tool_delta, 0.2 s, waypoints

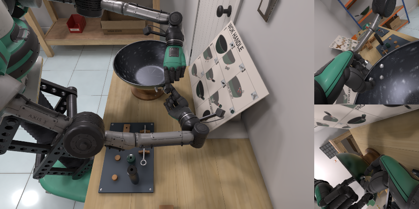R 47 514 490, -49 -43 76, 5 86 51, 6, tips 15 31 124, 15 62 125, 6 43 74, -10 40 66, -21 39 60. L 37 492 487, -2 96 -28, 6 28 96, 31, tips 17 -15 124, 16 -78 125, 6 -45 63, -10 -43 56, -22 -42 51. Base. Camera 646, -1 78 62, 100 1 0

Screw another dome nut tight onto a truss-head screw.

R500500500500500500496t500503500i500498500m500500500r500500500l500500500 L500500501500500501485t499480496i501514499m500500501r500500500l500500500 B500500500
